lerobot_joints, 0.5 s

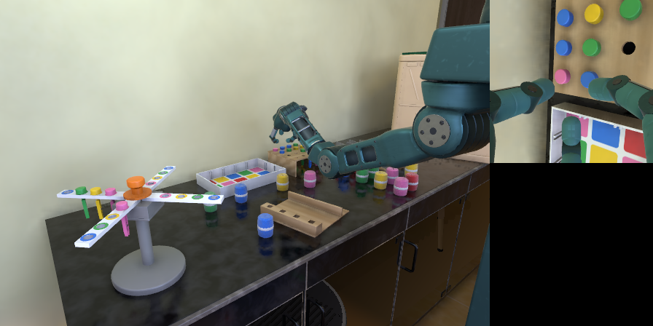R joints -1 57 64 -32 -48 -153, 813 -69 151, 58 -24 -77, -72 30 -63, 36, tips 0 -26 152, 23 13 152, -23 13 152. Torso joints 399. Base. Camera -291 598 475, 87 -39 -32, -42 -91 -4
{"j1.pos": -0.8, "j2.pos": 57.2, "j3.pos": 64.2, "j4.pos": -31.6, "j5.pos": -47.7, "j6.pos": -152.9, "grip.pos": 24, "thumb_x.pos": 0.0, "thumb_y.pos": -25.9, "thumb_z.pos": 152.3, "index_x.pos": 22.6, "index_y.pos": 13.1, "index_z.pos": 152.4, "middle_x.pos": -23.0, "middle_y.pos": 13.3, "middle_z.pos": 152.5, "t1.pos": 399.3, "forward.pos": 0.0, "left.pos": 0.0, "turn_left.pos": 0.0}

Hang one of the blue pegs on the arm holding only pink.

{"j1.pos": -0.8, "j2.pos": 57.9, "j3.pos": 64.5, "j4.pos": -31.1, "j5.pos": -48.5, "j6.pos": -153.5, "grip.pos": 24, "thumb_x.pos": 0.0, "thumb_y.pos": -25.6, "thumb_z.pos": 152.2, "index_x.pos": 22.5, "index_y.pos": 13.4, "index_z.pos": 152.5, "middle_x.pos": -23.7, "middle_y.pos": 13.6, "middle_z.pos": 152.9, "t1.pos": 375.3, "forward.pos": 0.0, "left.pos": 0.0, "turn_left.pos": 0.0}
